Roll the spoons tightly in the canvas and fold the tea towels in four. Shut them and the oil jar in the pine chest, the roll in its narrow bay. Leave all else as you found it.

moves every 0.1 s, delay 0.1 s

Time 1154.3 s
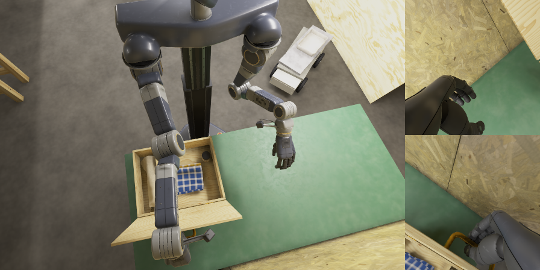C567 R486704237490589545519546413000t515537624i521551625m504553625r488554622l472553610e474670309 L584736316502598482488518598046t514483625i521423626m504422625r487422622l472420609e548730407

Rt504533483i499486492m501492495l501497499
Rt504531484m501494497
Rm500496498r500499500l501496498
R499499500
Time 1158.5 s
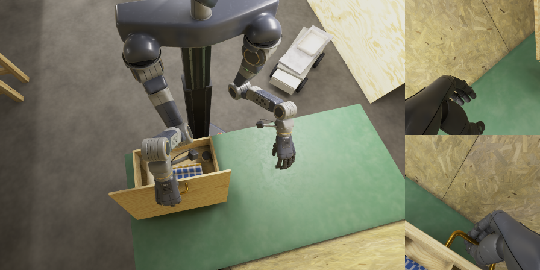C567 R478698273499600506521507402000t515543623i523549624m504547622r487547622l472555610e478709334 L584736316502598482488518598046t514483625i521423626m504422625r487422622l472420609e548730407

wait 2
R499499500r501497499
R500499499i496486493 B498500500
R500499497 B496500500
R501499497 B494499500
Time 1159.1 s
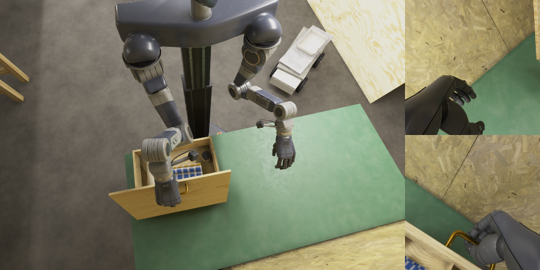C567 R479698273499600507521507402000t515543623i523549624m504547622r488547622l472555610e478709335 L584737317502598482488518598046t514483625i521423626m504422625r487422622l472420609e547730408

R501499496 B493499500
R501499494i496485492 B492499500
R501499492 B491499500
R502499491 B490499500
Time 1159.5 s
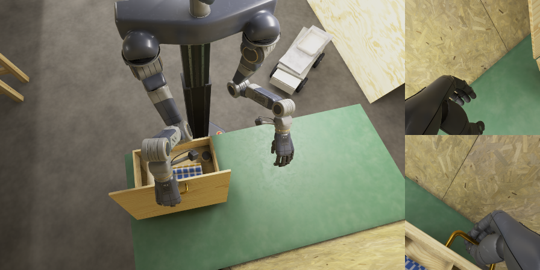C567 R478698273499600507521507403000t515543623i523549624m504547622r488547622l472555610e478708336 L583736320502598482488518598046t514483625i521423626m504422625r487422622l472420609e547730410

R502499490 B489499500
R503499489 B487499500
R503499488 B486499500
R503499488l502496499 B486499500
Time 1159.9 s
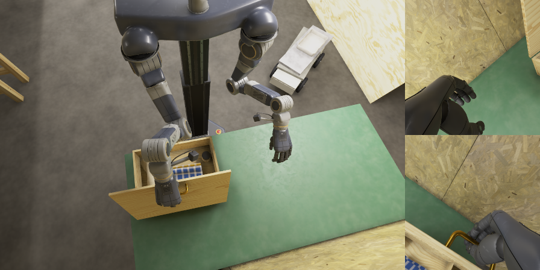C567 R479698273499600507521507402000t515543623i523549624m504547622r488547622l472555610e477706339 L582737325502598482488518598046t514483625i521423626m504422625r487422622l472420609e545730415

R504499488 B485498500
R504499486 B484498500
R504499486 B484498500
R504499486 B484499500
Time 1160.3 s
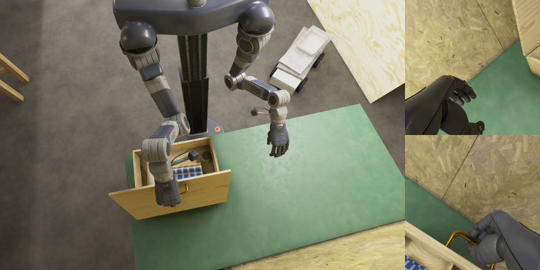C567 R478698273498600507521507402000t515543623i523549624m504547622r488547622l472555610e475703344 L579736332502598482488518598046t514483625i521423626m504422625r487422622l472420609e543730423

R504499486 B484499499
R504499486l501496498 B484498499
R504499485 B484498500
R503499485 B483498500
